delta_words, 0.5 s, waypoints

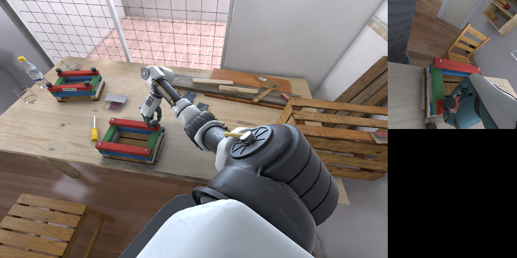R -185 633 498, 1 100 1, -70 1 -72, 17, tips 14 25 124, 15 70 125, 6 43 74, -10 41 66, -21 40 59. Base. Head -51 54. Camera 793, 0 81 59, 100 0 0

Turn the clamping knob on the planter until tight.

R right 1 near 1 cw 61 tipleft 1 close 17t504530489i506468488m500500496r500500496l501500496 B500500500
